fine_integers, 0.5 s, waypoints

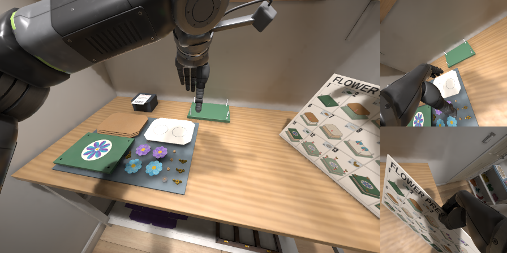R 464 -585 275, -10 19 -98, 46 -86 -21, 0, tips 15 39 123, 19 52 125, 4 50 125, -12 48 121, -27 49 109. L 503 -22 275, 0 0 -100, -100 0 0, 96, tips 15 12 123, 21 -106 124, 4 -106 125, -13 -107 122, -28 -104 102. Base. Head 0 30. Camera 175 -3 440, 77 0 -64, 0 -100 0
46449,-58481,27484,-28445,-7154,725,0,1477,3933,12332,1896,5246,12495,404,5022,12456,-1214,4786,12094,-2670,4883,10881,50299,-2218,27522,22225,-22196,-25,9600,1507,1198,12309,2108,-10566,12423,400,-10620,12530,-1252,-10689,12154,-2813,-10438,10221,0,0,0,12,5165

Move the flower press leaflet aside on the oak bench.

48133,-62268,25522,-28471,-7146,781,0,1580,6336,11206,1949,3819,11878,504,4465,12174,-1176,4588,12001,-2613,4866,10906,50368,-2245,27478,22224,-22192,-55,9600,1507,1198,12309,2108,-10566,12423,400,-10620,12530,-1252,-10689,12154,-2813,-10438,10221,-7,14,2,10,5166
